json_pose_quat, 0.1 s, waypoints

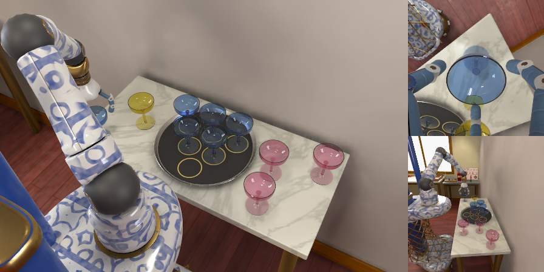R 357 373 109, 1 0 -100, 91 42 0, 98, tips 0 -57 146, 50 29 146, -49 28 146. Base. Camera -230 -405 1011, 56 34 -75, 49 -87 -3
{"arm": {"position": [0.357, 0.373, 0.109], "rotation": [0.003, 0.539, 0.842, 0.001], "gripper": 0.098, "thumb": [0.000, -0.057, 0.146], "index": [0.050, 0.029, 0.146], "middle": [-0.049, 0.028, 0.146]}, "base": [0.000, 0.000, 0.000]}

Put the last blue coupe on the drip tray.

{"arm": {"position": [0.357, 0.374, 0.109], "rotation": [0.002, 0.542, 0.840, 0.001], "gripper": 0.086, "thumb": [0.000, -0.051, 0.146], "index": [0.045, 0.026, 0.146], "middle": [-0.044, 0.026, 0.146]}}
